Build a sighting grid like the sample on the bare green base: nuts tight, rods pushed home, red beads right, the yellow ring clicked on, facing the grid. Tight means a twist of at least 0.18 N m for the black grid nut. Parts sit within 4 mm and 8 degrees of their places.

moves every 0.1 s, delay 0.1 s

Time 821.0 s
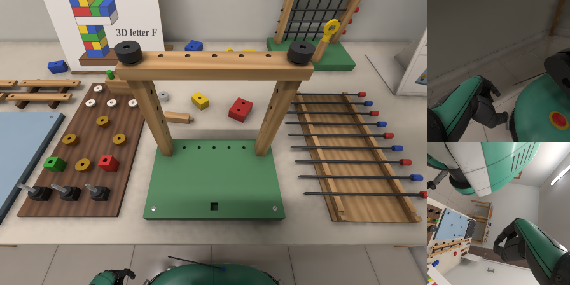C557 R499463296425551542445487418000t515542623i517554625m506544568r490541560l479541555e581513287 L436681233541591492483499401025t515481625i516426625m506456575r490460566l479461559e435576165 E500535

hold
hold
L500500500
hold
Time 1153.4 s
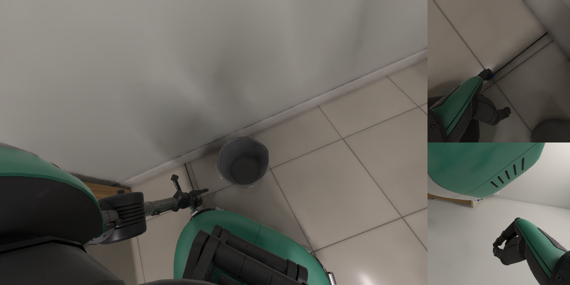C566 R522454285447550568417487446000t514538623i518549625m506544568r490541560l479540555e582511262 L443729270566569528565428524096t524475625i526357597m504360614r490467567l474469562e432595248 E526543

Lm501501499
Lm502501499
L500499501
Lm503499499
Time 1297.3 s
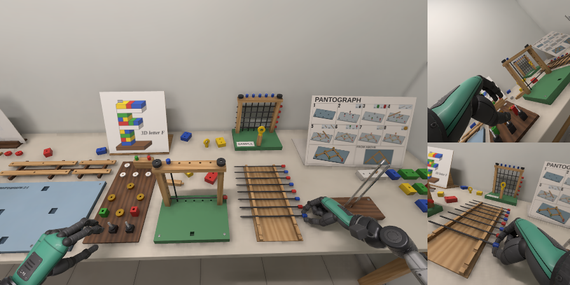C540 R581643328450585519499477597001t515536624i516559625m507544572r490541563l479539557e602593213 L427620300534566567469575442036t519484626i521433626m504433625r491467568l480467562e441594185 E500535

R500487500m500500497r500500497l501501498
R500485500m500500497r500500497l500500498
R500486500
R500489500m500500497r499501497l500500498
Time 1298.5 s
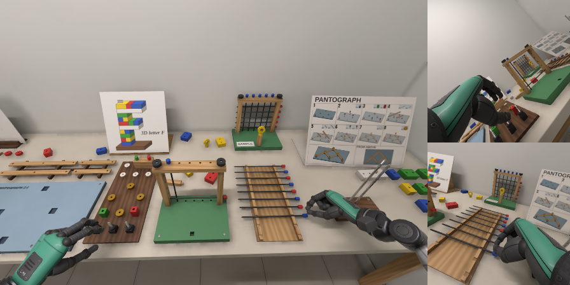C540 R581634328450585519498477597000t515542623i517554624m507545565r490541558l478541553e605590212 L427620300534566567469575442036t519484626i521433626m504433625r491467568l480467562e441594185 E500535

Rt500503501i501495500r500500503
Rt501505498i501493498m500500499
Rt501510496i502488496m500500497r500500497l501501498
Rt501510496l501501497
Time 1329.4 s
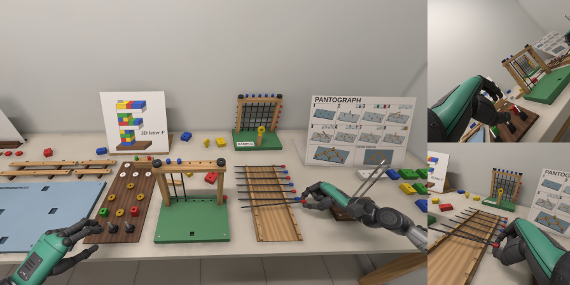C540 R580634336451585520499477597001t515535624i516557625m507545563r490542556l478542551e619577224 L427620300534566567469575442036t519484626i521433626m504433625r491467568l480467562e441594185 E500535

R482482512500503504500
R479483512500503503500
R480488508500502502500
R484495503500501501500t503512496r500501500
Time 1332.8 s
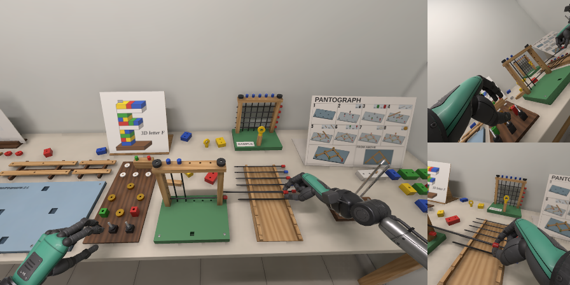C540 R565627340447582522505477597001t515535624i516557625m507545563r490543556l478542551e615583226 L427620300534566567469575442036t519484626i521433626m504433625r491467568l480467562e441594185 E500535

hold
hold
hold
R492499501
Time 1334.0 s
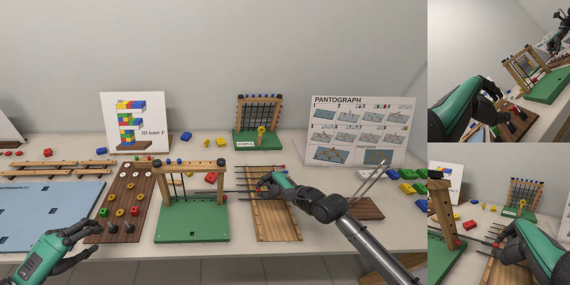C540 R539627342448583521502477597001t515535624i517557625m507545563r490543556l478542551e599597230 L427620300534566567469575442036t519484626i521433626m504433625r491467568l480467562e441594185 E500535

R470499499
R480499499
R488500499
R494499500
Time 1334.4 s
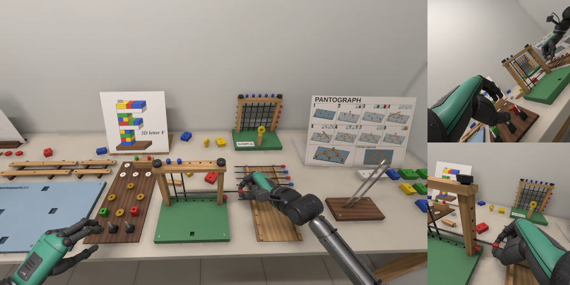C540 R526627341448583521502477597001t515535624i517557625m507545563r490543556l478542551e589603231 L427620300534566567469575442036t519484626i521433626m504433625r491467568l480467562e441594185 E500535

hold
Rt504512496i501490496
R500500500
hold
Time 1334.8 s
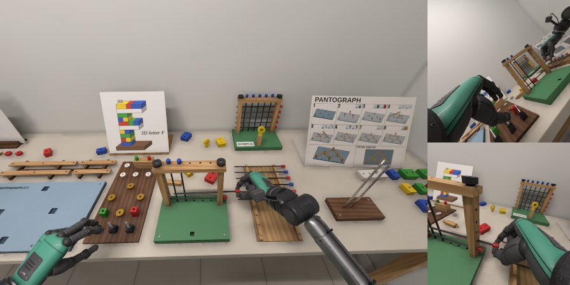C540 R525627341448583521503477597001t515535624i516557625m507545563r490543556l478542551e588603231 L427620300534566567469575442036t519484626i521433626m504433625r491467568l480467562e441594185 E500535

hold
hold
R498500500
R495501500500500501500
R493501500
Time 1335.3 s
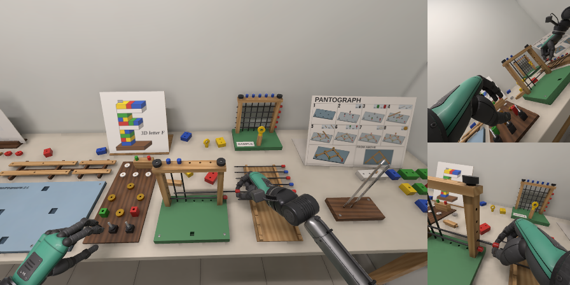C540 R524627341448583521502477597001t516535624i516557625m507545563r490543556l478542551e588603232 L427620300534566567469575442036t519484626i521433626m504433625r491467568l480467562e441594185 E500535

R493500500
R494499500
R495500500
R496500500
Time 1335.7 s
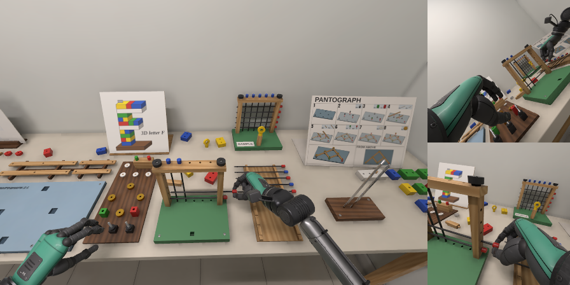C540 R522627341447582521503477597001t516535624i516557625m507545563r490543556l478542551e586604232 L427620300534566567469575442036t519484626i521433626m504433625r491467568l480467562e441594185 E500535

R496500500
R496499500
hold
R497500499
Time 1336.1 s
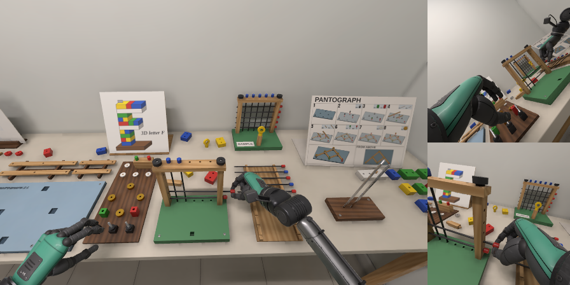C540 R520627341447582521503477597001t516535624i516558625m507545563r490543556l478542551e584605232 L427620300534566567469575442036t519484626i521433626m504433625r491467568l480467562e441594185 E500535

hold
hold
hold
R503500500
R508500500
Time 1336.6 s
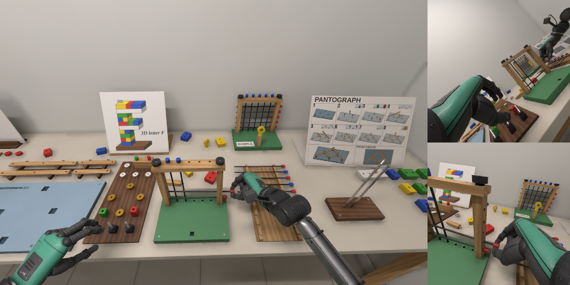C540 R520627341447582521503477597001t515535624i516558625m507545563r490543556l478542551e584605232 L427620300534566567469575442036t519484626i521433626m504433625r491467568l480467562e441594185 E500535

R513500500t502509497i501491497
R513499500t501506499i501495499
R508499500t501504499i500496499m500500501r500499501l501500501
R502500500m500500502r500499502l501499502
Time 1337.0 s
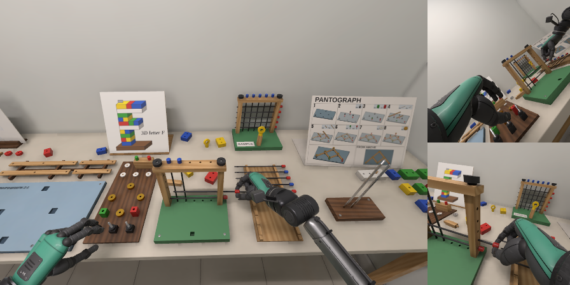C540 R525627341447582521503477597002t516535624i516558625m507545563r490543556l478542551e588603231 L427620300534566567469575442036t519484626i521433626m504433625r491467568l480467562e441594185 E500535

Rm500499502
R499500500
hold
hold
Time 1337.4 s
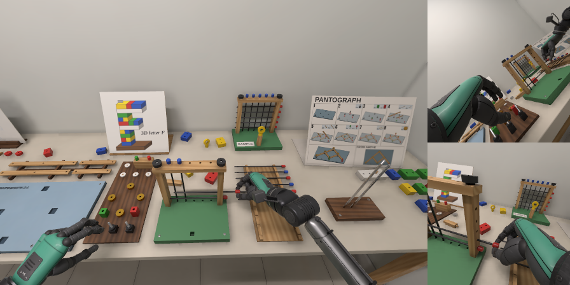C540 R525627341447582521503477597001t516535624i516558625m507544565r490542558l479541553e588603231 L427620300534566567469575442036t519484626i521433626m504433625r491467568l480467562e441594185 E500535

hold
R498500501
R497499500
R497499500500500499500
R497499500
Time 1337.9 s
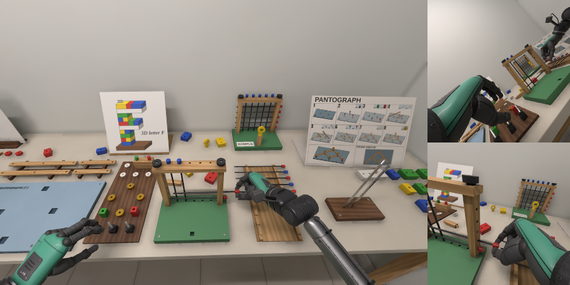C540 R524627341447582521503477597001t516535624i516558625m507544565r490542558l479541553e587603231 L427620300534566567469575442036t519484626i521433626m504433625r491467568l480467562e441594185 E500535

R496499500
R497500500
R498500500
hold
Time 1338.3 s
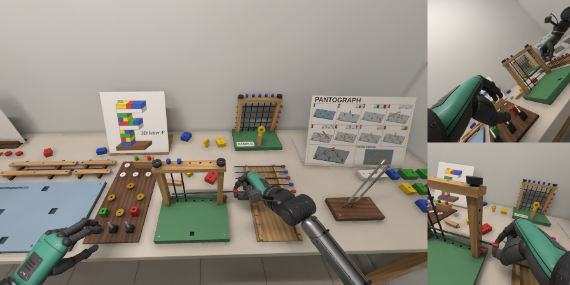C540 R523627341448582521502477597001t516535624i516558625m507544565r490542558l479541553e586604232 L427620300534566567469575442036t519484626i521433626m504433625r491467568l480467562e441594185 E500535

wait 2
R500500500
R499500500500500501500
R499501500
R499501500500500502500
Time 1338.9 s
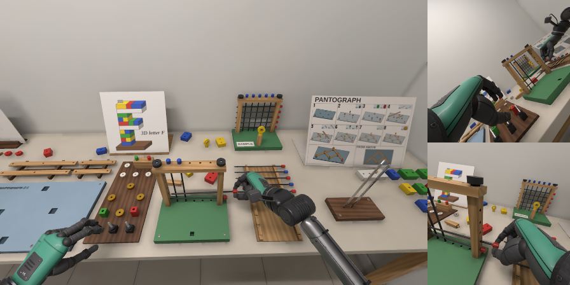C540 R522627341447582521502477597001t516535624i516558625m507544565r490542558l479541553e586604232 L427620300534566567469575442036t519484626i521433626m504433625r491467568l480467562e441594185 E500535

hold
R499500500
hold
hold
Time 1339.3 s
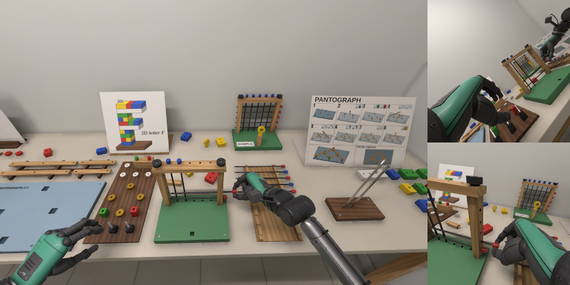C540 R522627341446581521503477597001t516535624i516558625m507544565r490542558l479541553e586604231 L427620300534566567469575442036t519484626i521433626m504433625r491467568l480467562e441594185 E500535

hold
R499499500
R498499500t500505499i501495499m500500501r500500501l500500501
R497500500
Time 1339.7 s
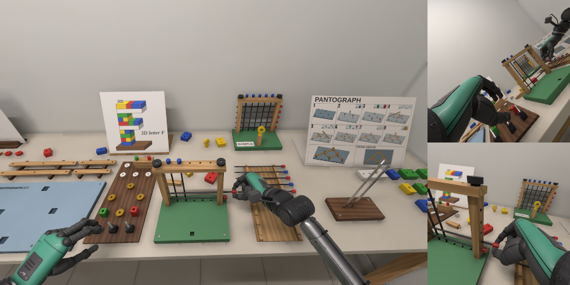C540 R522627341446581521503477597001t516535624i516558625m507544565r490542558l479541553e586604231 L427620300534566567469575442036t519484626i521433626m504433625r491467568l480467562e441594185 E500535

R497500500
R497500500
R497499500
R497500500
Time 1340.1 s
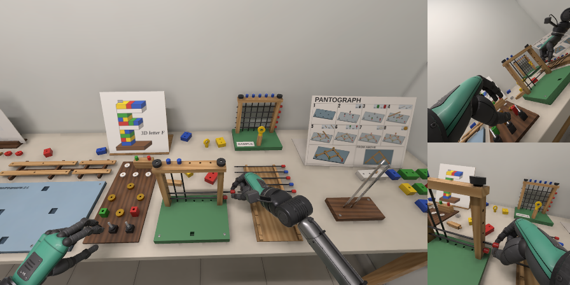C540 R520627341446581521503477597001t515535624i516558626m507544566r490542559l478541554e585604232 L427620300534566567469575442036t519484626i521433626m504433625r491467568l480467562e441594185 E500535

R497500499
hold
R499500500
hold
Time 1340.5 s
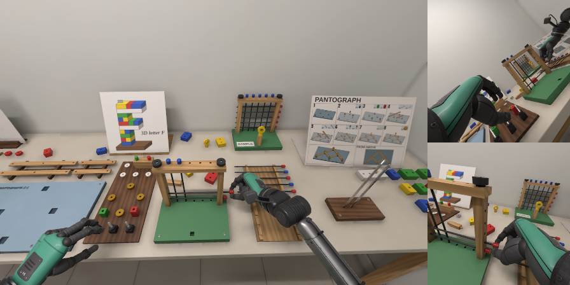C540 R519627341446581521503477597001t515535624i516558626m507544566r490542559l478541554e584605232 L427620300534566567469575442036t519484626i521433626m504433625r491467568l480467562e441594185 E500535

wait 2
R496500499
R492499499500501499500
R489499499
R489500500
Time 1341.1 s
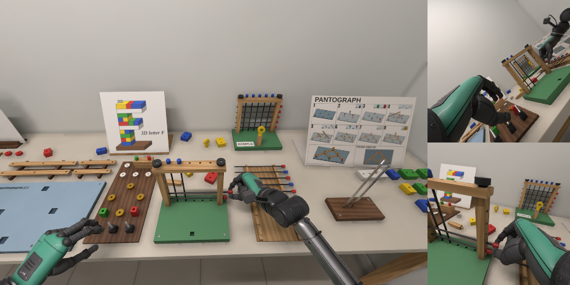C540 R518627341446582521503477597001t515535624i516558626m507544566r490542559l478541554e582605232 L427620300534566567469575442036t519484626i521433626m504433625r491467568l480467562e441594185 E500535

R491500500
R493500500
R496500500
hold
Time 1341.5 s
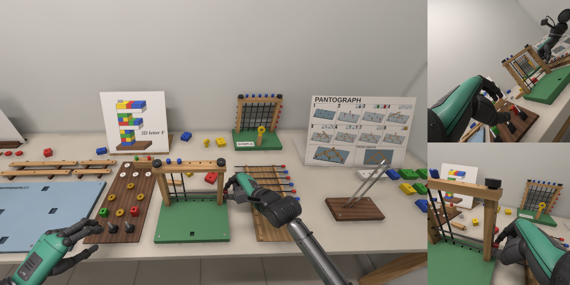C540 R514627340447582522503477597001t515535624i516558626m507544566r490542559l478541554e579606232 L427620300534566567469575442036t519484626i521433626m504433625r491467568l480467562e441594185 E500535

hold
R500499500t501502499i500497499
R501498499t501500500i500499500
Rt500499500i500501500
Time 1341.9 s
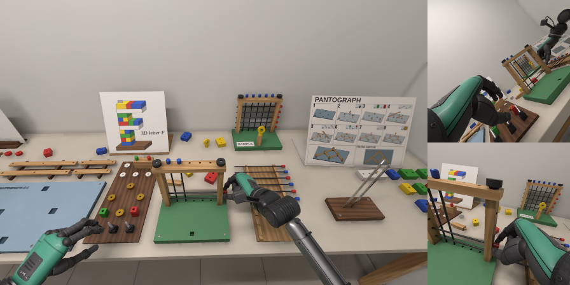C540 R514627340447582522503477597002t515535624i516558626m507544566r490542559l478541554e579606232 L427620300534566567469575442036t519484626i521433626m504433625r491467568l480467562e441594185 E500535

R502498499t500499500i500502500
R506491498t500498500i500503500
R514484496t500497500i500503500
R527485497t500497500i500504500m500500501r500500501l500500501
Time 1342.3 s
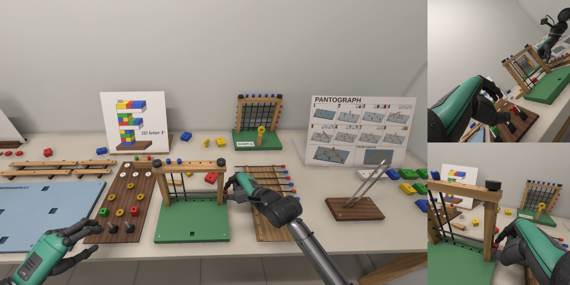C540 R515626340447582522503477597004t515533624i516560626m507544566r490542559l478541554e580606231 L427620300534566567469575442036t519484626i521433626m504433625r491467568l480467562e441594185 E500535

R538492499i499503500m500499503r500500502l500499502
R547500502500499499500m499499505r500500503l500499504
R552506503i499500500m499500505
R554508504500499498500m499500505r500500502l501499503
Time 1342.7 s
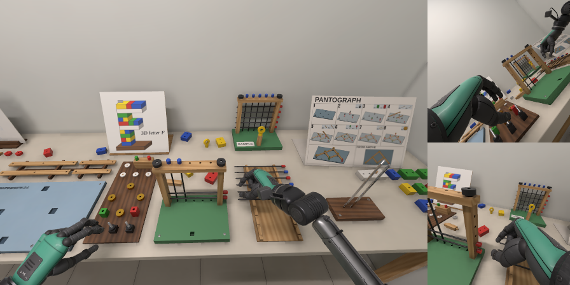C540 R529622339447582522503476597008t515530624i515564626m507543569r490542561l478540556e591602230 L427620300534566567469575442036t519484626i521433626m504433625r491467568l480467562e441595185 E500535

R553509504m500500502r500500502l501499502
R553508504500499499500m500500502l500500502
R553508504500499499500r500500502l500500501
R553508504m500501502r500499501l500500501
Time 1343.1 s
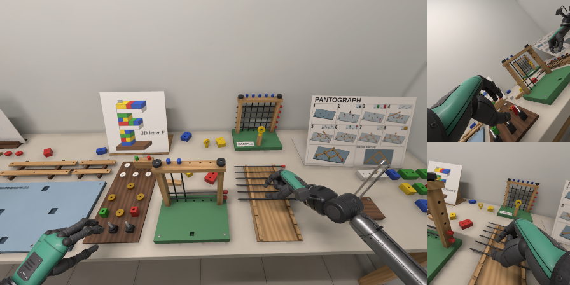C540 R551625341448583521501476597008t515530624i515564626m506543573r490542564l479539559e607591228 L427620300534566567469575442036t519484626i521433626m504433625r491467568l480467562e441595185 E500535

R552509504500500499500
R550512504500500499500r500499501
R544515503500499499500
R528518502r500499501
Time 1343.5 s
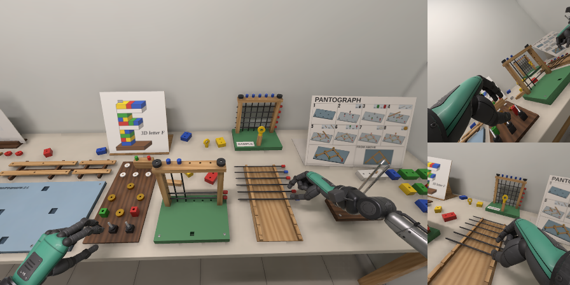C540 R572629342450584521500476597009t515530624i515564626m506544574r490541565l479539560e617579229 L427620300534566567469575442036t519484626i521433626m504433625r491467568l480467562e441594185 E500535

R512518501
R503514500
R501508500500500499500
R500504500
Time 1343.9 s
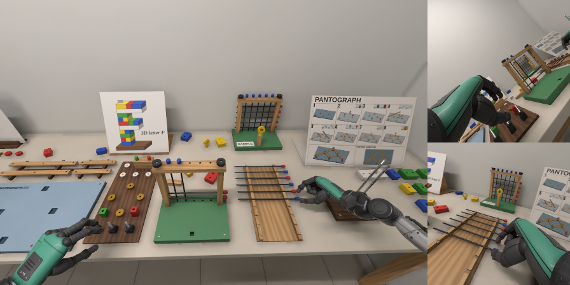C540 R580636343450584520499476597009t515530624i515564626m506544574r490540566l479539560e616581229 L427620300534566567469575442036t519484626i521433626m504433625r491467568l480467562e441594185 E500535

hold
hold
R500500500
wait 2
R500503500
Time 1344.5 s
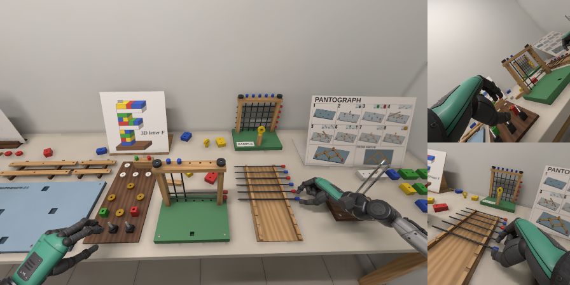C540 R580637343450584520499476597009t515530624i515564626m506544574r490540566l479539560e616581230 L427620300534566567469575442036t519484626i521433626m504433625r491467568l480467562e441594185 E500535

R500506500499500500500
R500508501
R500508502
R500508502
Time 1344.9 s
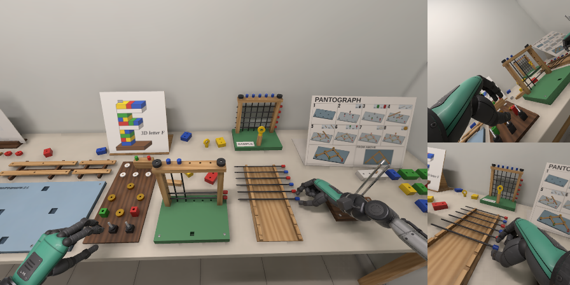C540 R581640343450585519499477597009t515530624i515564626m506544574r490540566l479539560e615582230 L427620300534566567469575442036t519484626i521433626m504433625r491467568l480467562e441594185 E500535

R500507501
R500505501
R500504501
hold
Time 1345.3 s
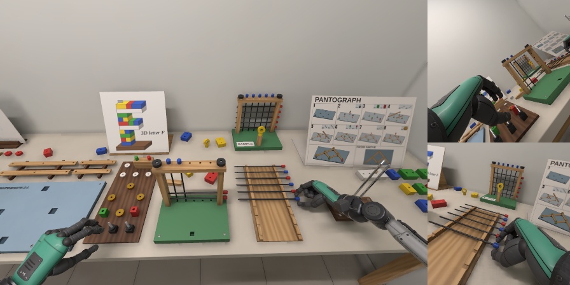C540 R581642344450585519499477597009t515530624i515564626m506544574r490540566l479539560e613584231 L427620300534566567469575442036t519484626i521433626m504433625r491467568l480467562e441594185 E500535

hold
hold
Rt500504500i501494500
hold
Rt500504500i501493500
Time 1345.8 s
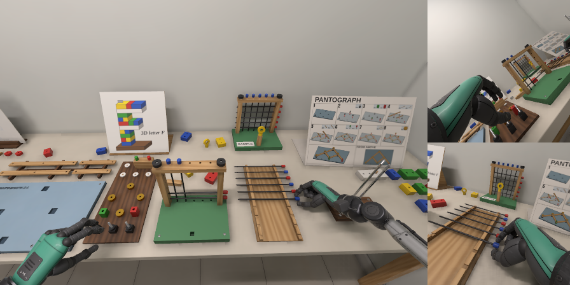C540 R581643344450585519499477597006t515531624i515561626m506544575r490540566l479539560e613585231 L427620300534566567469575442036t519484626i521433626m504433625r491467568l480467562e441594185 E500535

Rt500504500i501493500
Rt500502500i500496499
Rt501507498i501492497m500500498r500500499l500500498
Rt501512496i502488495m500500497r500500497l501500497
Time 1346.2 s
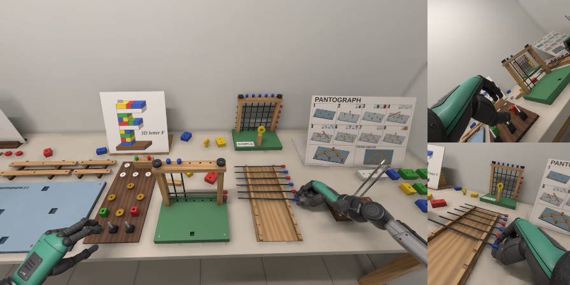C540 R581643344450585519499477597003t515533625i516557627m506544575r490540566l479539560e613585231 L427620300534566567469575442036t519484626i521433626m504433625r491467568l480467562e441594185 E500535

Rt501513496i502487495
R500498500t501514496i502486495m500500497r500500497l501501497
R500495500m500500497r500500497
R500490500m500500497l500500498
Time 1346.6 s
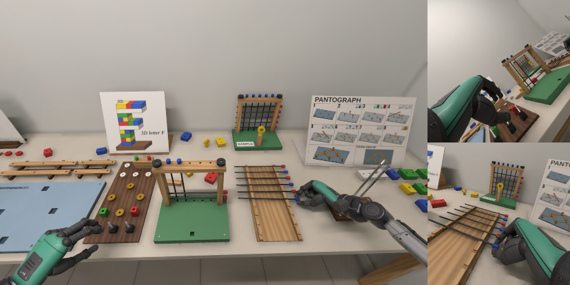C540 R581642344450585519499477597001t515534624i516557626m506544571r490540562l479539556e613585231 L427620300534566567469575442036t519484626i521433626m504433625r491467568l480467562e441594185 E500535

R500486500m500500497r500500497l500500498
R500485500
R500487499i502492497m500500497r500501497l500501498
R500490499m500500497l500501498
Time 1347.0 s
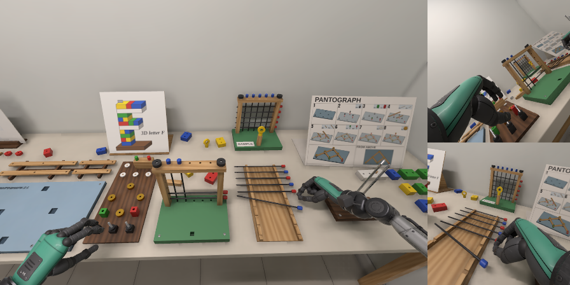C540 R581637344450585520499477597000t515540623i517550624m506544568r490540559l479540554e615582231 L427620300534566567469575442036t519484626i521433626m504433625r491467568l480467562e441594185 E500535

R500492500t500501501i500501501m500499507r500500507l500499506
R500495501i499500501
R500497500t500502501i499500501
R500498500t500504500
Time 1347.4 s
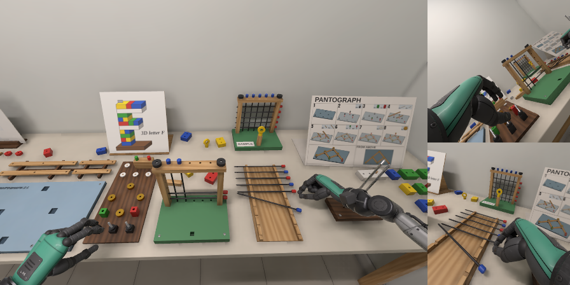C540 R581634344450585519499477597000t515539624i517552625m506543573r491540565l479539559e617580230 L427620300534566567469575442036t519484626i521433626m504433625r491467568l480467562e441594185 E500535

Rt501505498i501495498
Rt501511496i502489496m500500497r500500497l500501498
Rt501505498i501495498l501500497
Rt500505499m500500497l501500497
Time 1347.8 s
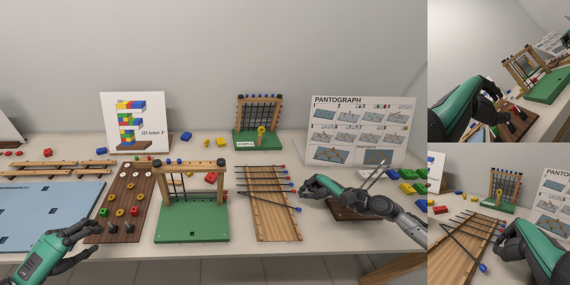C540 R581634344450585519499477597000t515541624i517551625m506543573r491540564l479539558e617580230 L427620300534566567469575442036t519484626i521433626m504433625r491467568l480467562e441594185 E500535

Rm500500497r499500497l500500498
Rl500500499
Rt501501499i500499500m500500499r500500499
Rt500494500i499506501m500500503r500500502l500500502
Rt500489500i498511500m500500505r500501504
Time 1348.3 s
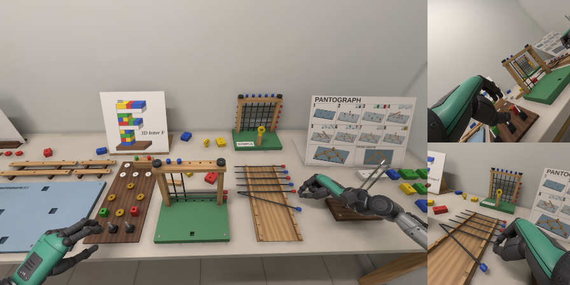C540 R581634344450585519499477597000t515541624i517552626m506543569r490540561l479539556e617580230 L427620300534566567469575442036t519484626i521433626m504433625r491467568l480467562e441594185 E500535

hold
Ri499508499r500500502l500500502
Rr500500502
Ri500502500r500499501
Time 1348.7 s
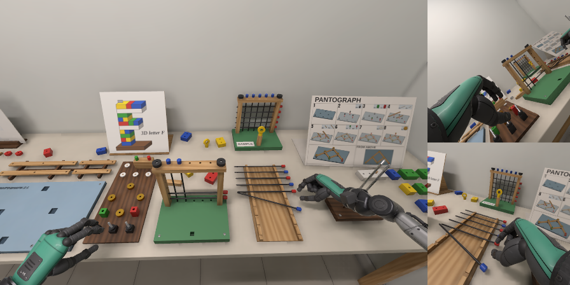C540 R581634344450585519499477597007t515530624i515562625m506543574r490541565l478539558e617580230 L427620300534566567469575442036t519484626i521433626m504433625r491467568l480467562e441594185 E500535

hold
hold
R500498495500504500500
R498495490500508500500
R495497484500511500500
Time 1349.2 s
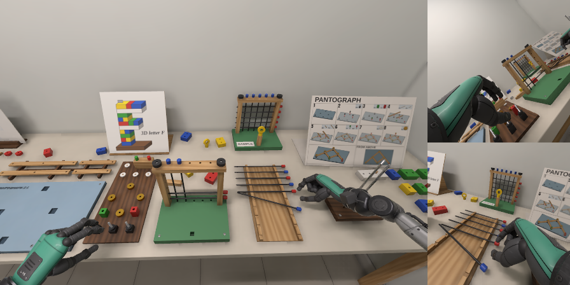C540 R581634343451585520501477597009t515530624i515564625m506543574r490540566l478539559e618579229 L427620300534566567469575442036t519484626i521433626m504433625r491467568l480467562e441594185 E500535

R493501482500512500500
R493503481500513500500
R495503482500514500500
R497505486500511500500
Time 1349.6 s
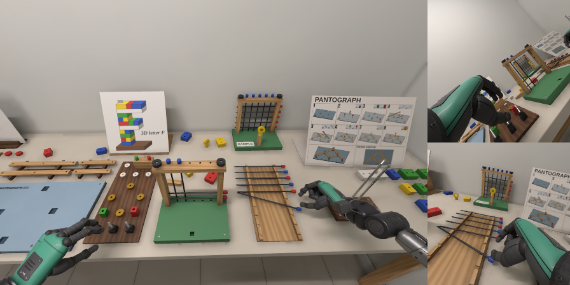C540 R578634337455584528517477596009t515530624i515564625m506543574r490540566l478539559e615582219 L427620300534566567469575442036t519484626i521433626m504433625r491467568l480467562e441595185 E500535

R498507491500507500500
R498506495500504500500
R499504498
R499502499500501500500
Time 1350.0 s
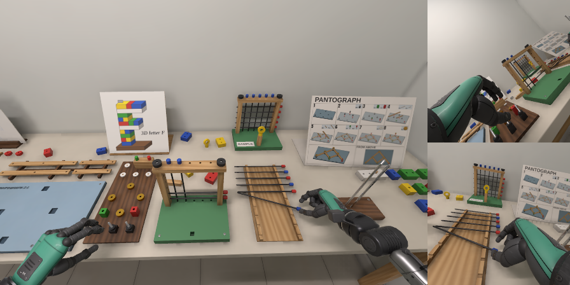C540 R578636333458584534528477593009t515530624i515564625m506543574r490540566l478539559e605590211 L427620300534566567469575442036t519484626i521433626m504433625r491467568l480467562e441594185 E500535

R500501499
R500501499
hold
hold
